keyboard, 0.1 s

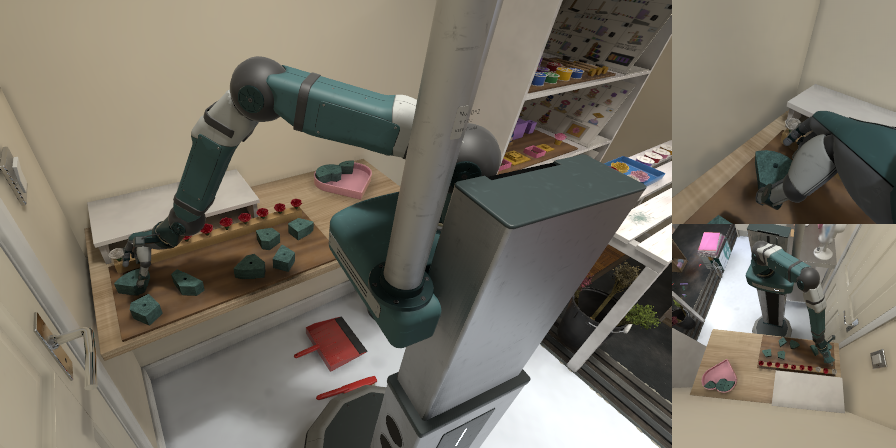R -460 670 633, -36 87 -35, -71 0 71, 49, tips 15 3 125, 15 91 125, 6 43 74. Base. Camera 734, 3 61 79, 100 -6 0

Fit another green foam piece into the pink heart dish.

> a1 s1 i3 q5 l3
